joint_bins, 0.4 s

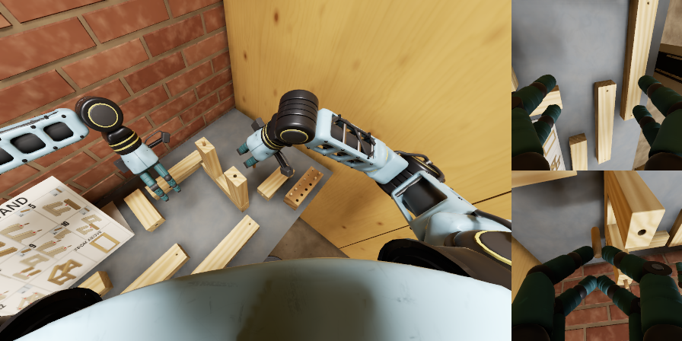R joints 47 33 -52 131 50 -96 -46, 413 -36 1046, 36 31 -88, -52 85 9, 6, tips 18 -10 131, 19 12 131, -19 7 130, -19 -7 130. L joints 89 64 -98 111 107 -84 83, 380 221 993, -29 -21 -93, -74 -57 36, 84, tips 19 50 131, 19 -50 131, -19 -49 131, -19 50 131. Torso joints 765. Base. Camera 121 -8 1449, 51 -7 -86, -13 -99 0

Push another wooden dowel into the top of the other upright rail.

141 100 109 119 123 122 126 0 128 128 128 128 128 128 128 127 128 128 129 128 128 128 128 128 128 128 128 191 128 128 128 128 128 128 128 128 128 128 128 128 128 128 128 128
